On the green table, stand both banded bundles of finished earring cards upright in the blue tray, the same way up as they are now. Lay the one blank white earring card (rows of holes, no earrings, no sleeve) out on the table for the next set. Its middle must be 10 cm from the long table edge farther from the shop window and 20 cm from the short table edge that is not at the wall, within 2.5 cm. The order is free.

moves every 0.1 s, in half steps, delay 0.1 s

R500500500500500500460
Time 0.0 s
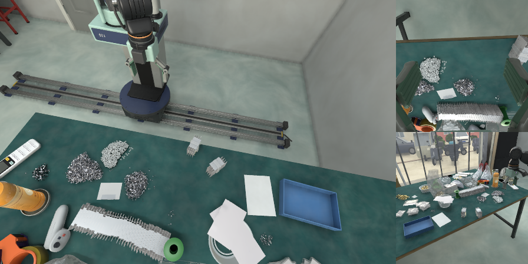C560 R468607364500600500598500481096e457558385

R494508485500508500460
R484520462500518500460
R474536436500532500460
R467546418500542500476
R464554407500548500500
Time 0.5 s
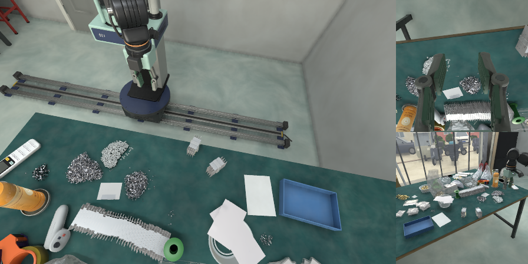C560 R464612356500600500594500467030e455562378

R461558399500550500500
R460558394500550500500
R459556391500550500500
R459556391499552502500
R458554393497552501500
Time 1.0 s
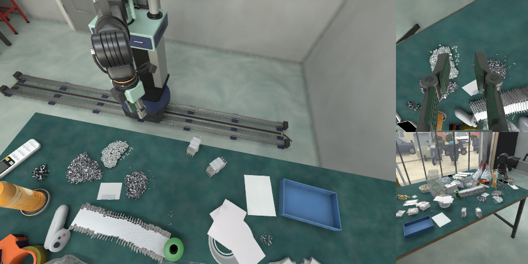C560 R456623334500600501577500436030e449571357

R458554393497552501500
R459554396498552499500
R461558397500552500500
R461558397500552500500
R461558397500550500500
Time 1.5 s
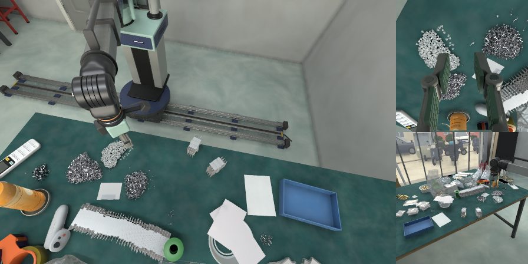C560 R449633315500600500552500414030e443579341

R459556396499550502500
R459556396499550502500
R459556396499550502500
R463552405498548499500
R468546417498542499500
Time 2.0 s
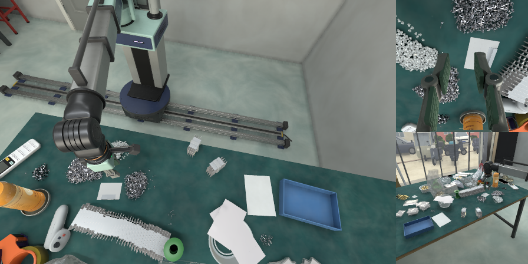C560 R441645294499600501519501402030e437589320

R477532442498530499500
R487518466
hold
hold
R500500500
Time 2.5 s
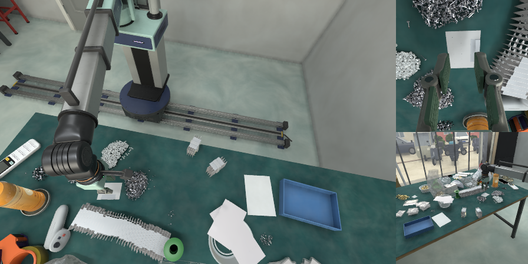C560 R437650284500600500502500400030e433594309

hold
R498504499
R491516491
R484532480
R476546469
R473554465
R474558468
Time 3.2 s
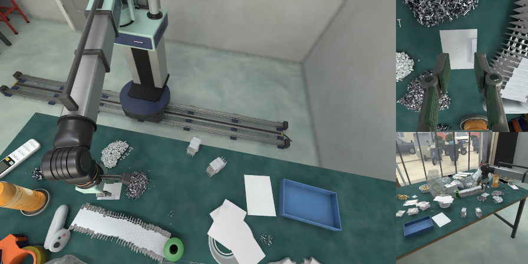C560 R435654282500600500503500400030e431598307

R479558475
R486552483
R491546491
R496536495
R499524497
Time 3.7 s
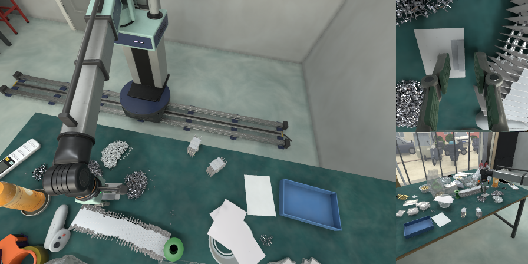C560 R431666277500600500502500400030e428609302

R500514500
hold
hold
hold
hold
R500502500500500500470
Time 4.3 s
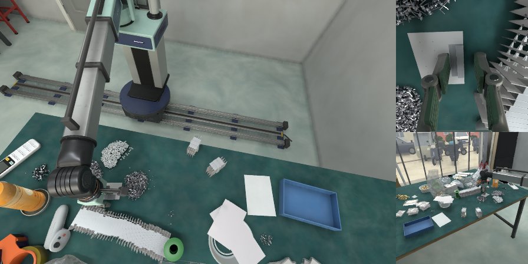C560 R431668277500600500502500400030e428610302

hold
hold
hold
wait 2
R501498498
R500488500
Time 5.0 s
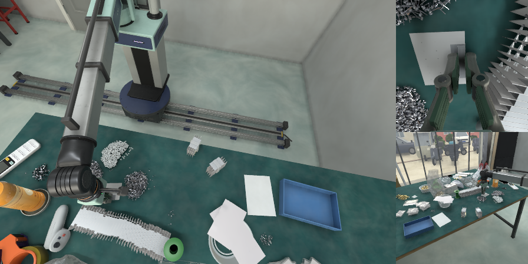C560 R431668277500600500502500400007e428610302

R500472500
R502454501
R502440501
R503436499
R503440499
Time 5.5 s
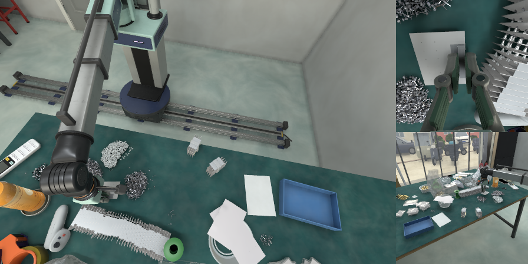C560 R431661277500600500502500400007e428605302

R501460498
R501478498
hold
R500498500
hold
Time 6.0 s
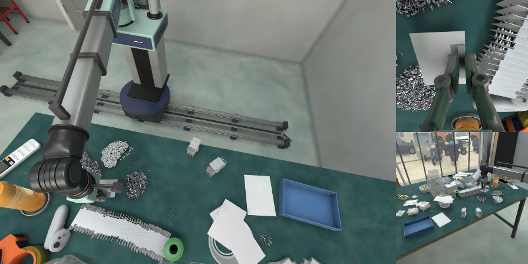C560 R431654277500600500502500400007e428598302

hold
R487500511
R466498529
R439498553
R419500574
R405500587
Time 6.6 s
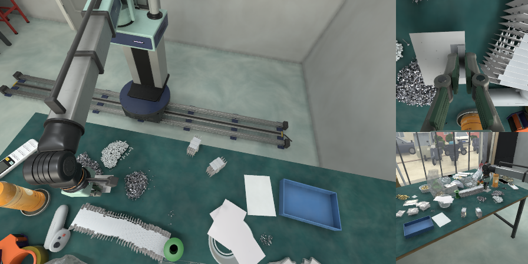C560 R425654282500600500503500400007e424598306

R397500594
R395498598
R393498597
R390500597
R390502597
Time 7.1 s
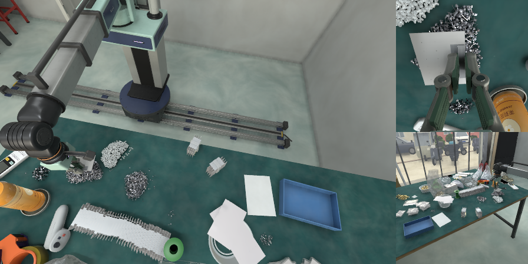C560 R402654303500600499502499400007e402598328

R390502597
R392502598
R400508592
R411518579
R426532565
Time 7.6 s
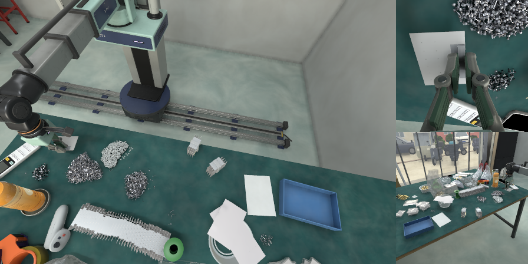C560 R383655320500600499503499400007e387598344

R441546550
R460554535
R475554521
R490548510
R495538504
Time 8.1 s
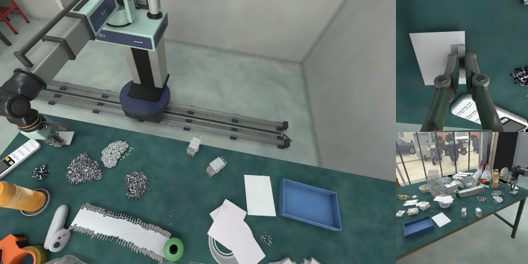C560 R373665329500600500503500400007e377608354

R499526502
R499514502
hold
hold
R500502500500500500540
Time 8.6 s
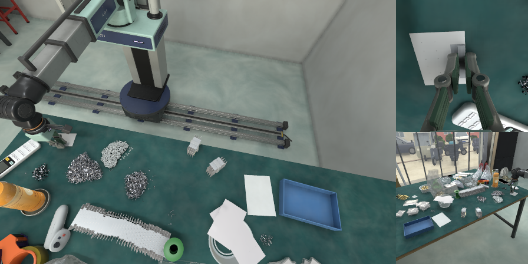C560 R373668329500600500502500400007e377610354

R500502500502500501540
R500502500502500501540
R501502503500500500540
R500500500500500500518
hold
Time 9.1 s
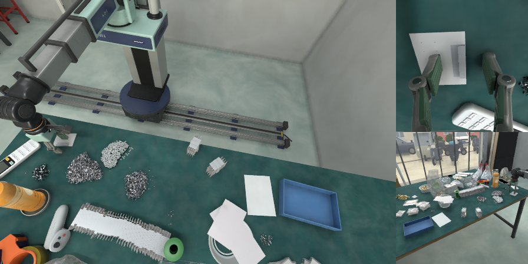C560 R373668329500600500502500400063e377610354

R500494500
R502470501
R504438502
R512404499500494500500
R525384500500488500500
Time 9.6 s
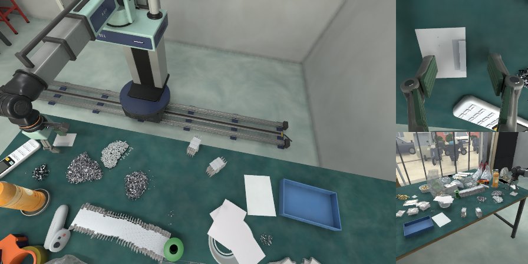C560 R373660329500600500503500400062e377603354

R556386501500482500500
R590402501500476500500
R617434502500472500500
R634462505500470500500
R644484508500470500500
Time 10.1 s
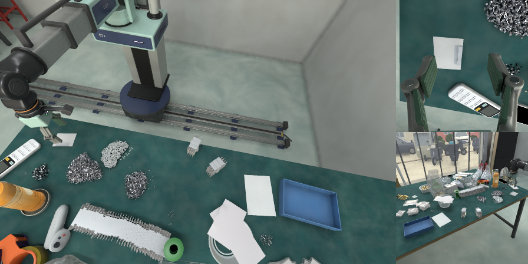C560 R391643329499600500519500402062e393588355

R648494508500472500500
R651500507501472498500
R650502504501470498500
R650504504501470498500
R651504507500470500500
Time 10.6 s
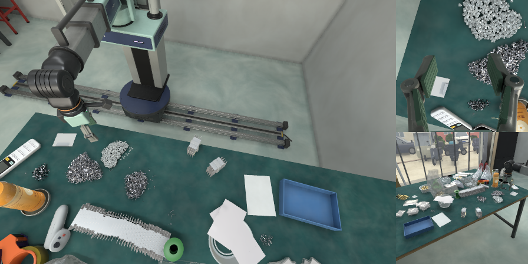C560 R421642331499600500539500408062e418588356

R651504507500470500500
R651504507500470500500
R650504504501472498500
R651502502499472497500
R651502502499472497500
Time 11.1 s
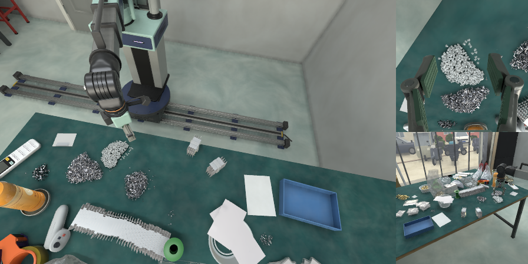C560 R452643332499600500557501418062e445588356

R651500502501470498500
R650500504500470500500
R650502504500470500500
R652502505500470500500
R650504504501472498500
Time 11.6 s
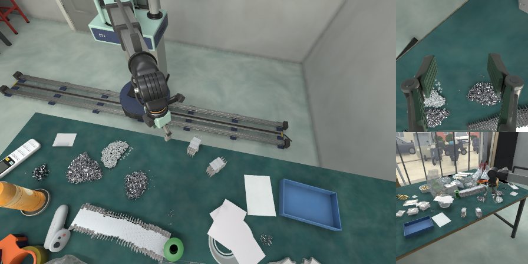C560 R479643333499600500571501430062e466588356

R647502505501472498500
R639502507501474498500
R619502508498476499500
R594502508498482499500
R559502505
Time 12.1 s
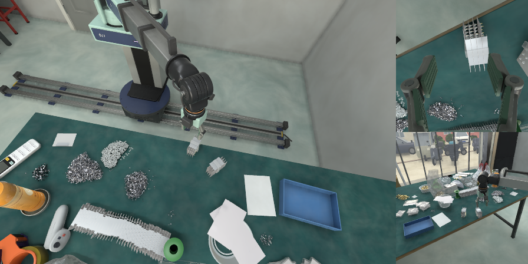C560 R509644334499600499584500445062e496589356

R529500502501494498500
hold
hold
hold
R492514486500494500500
R485532474500488500500
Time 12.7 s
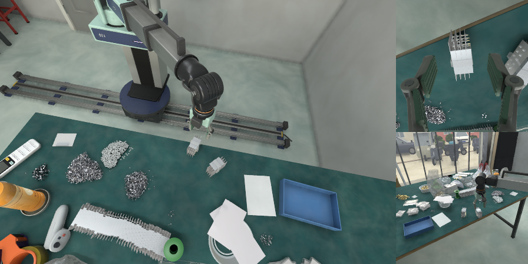C560 R512644334500600500585500448062e498589355

R478552465500486500500
R480564466500486500500
R483566477500490500500
R489564487
R494550494
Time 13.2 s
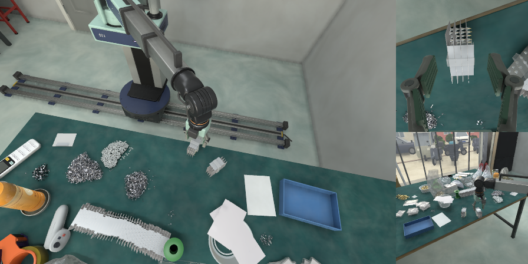C560 R509653329500600500589500455062e496597350

R498538499
R500522500
hold
hold
hold
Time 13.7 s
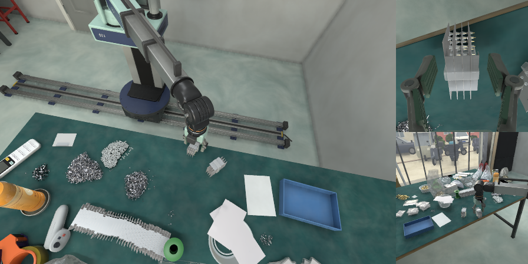C560 R508661328500600500590500455062e495604350

hold
R500500500500500500460
hold
hold
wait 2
R500502500
